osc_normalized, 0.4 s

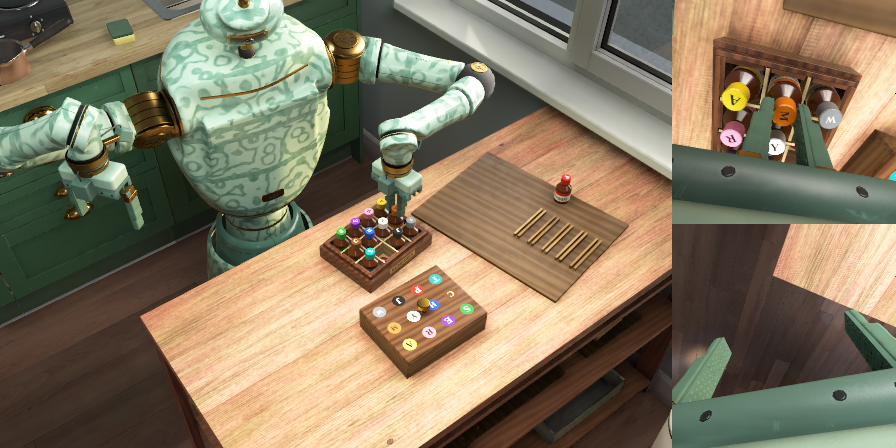R 362 -392 329, -1 1 -100, 74 67 0, 110. L 409 204 94, -1 1 -100, 96 28 -1, 21. Base. Camera 1412 -433 1237, -64 31 -71, 47 88 -4

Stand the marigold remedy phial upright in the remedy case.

[0.000, 0.000, 0.000, 0.000, 0.000, 0.000, -1.00, 0.002, 0.001, -0.061, 0.000, 0.000, 0.000, 0.35, 0.000, 0.000, 0.000]
